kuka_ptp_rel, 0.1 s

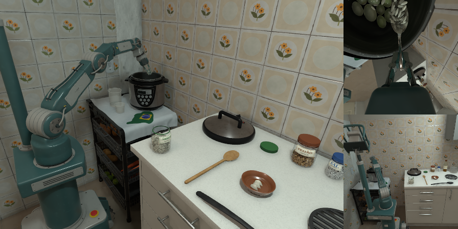R joints -29 51 37 -23 76 -40, 687 280 166, 41 -21 -89, 85 -27 46, 6. Base. Camera -42 -928 530, 55 72 -43, 80 -60 4

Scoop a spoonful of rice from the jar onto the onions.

PTP_REL {A1 -1.22, A2 -0.53, A3 1.94, A4 -4.56, A5 -0.60, A6 1.42}
GRIP(0.0)
